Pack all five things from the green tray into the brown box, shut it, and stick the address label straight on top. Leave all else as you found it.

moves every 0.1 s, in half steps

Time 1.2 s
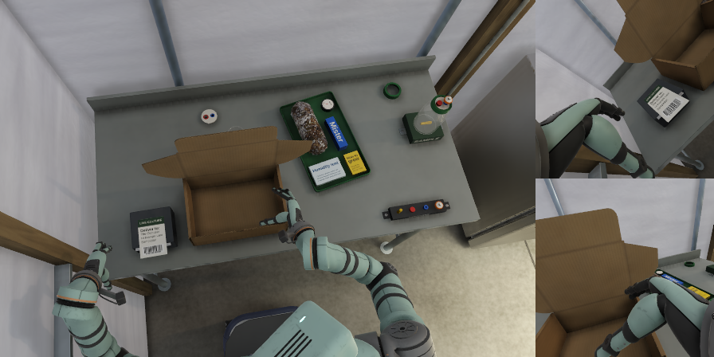C570 R511770327424558528537503593081t513490603i518589604m503590605e590795282 L409771287500600500515500401080t513510603i518411604m503411605e414790228

R502498498 L502496498
R504496500
R507490508506504504500
R511480517513508507500e508498501
R516468527521512511500e517492509
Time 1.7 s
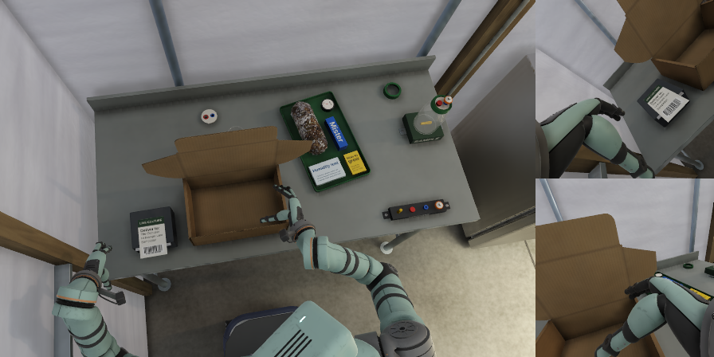C570 R512768329423555533539500592081t513490603i518589604m503590605e591794282 L409771287500600500515500401080t513510603i518411604m503411605e413790228

R523454536529516514500e523490508
R527440542537516519500e526488506
R529426540546514525500e532486506
R528412530554508526500e537484507
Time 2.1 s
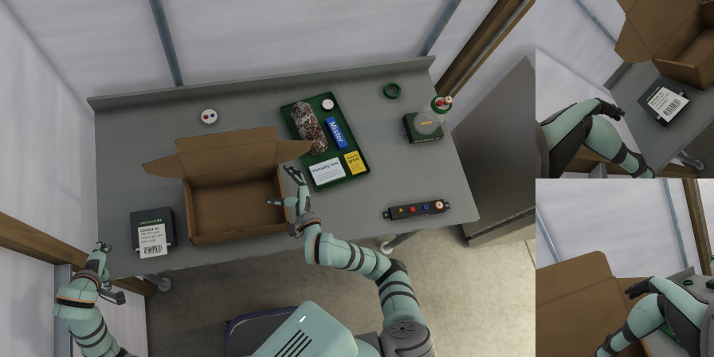C570 R517755339422532554551482584081t513490603i518589604m503590605e597791284 L409771287500600500515500401080t513510603i518411604m503411605e414790228

R523402516560500526500e541480509
R516400501564490526500e545476509
R507404479566478521500e549472509
R495418456565464511500e551470506
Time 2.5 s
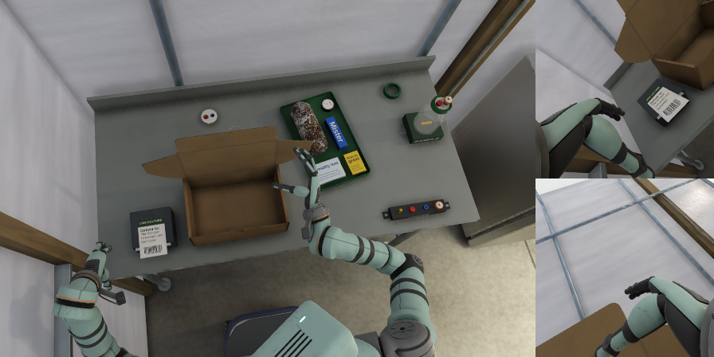C570 R520733340416491553551455573081t513490603i518589604m503590605e607786287 L409771287500600500515500401080t513510603i518411604m503411605e414790228

R482442439560452500500e552466504
R471474428551442484500e552460504
R465512424540438467500e552458502
R469552432525440450500e550456498
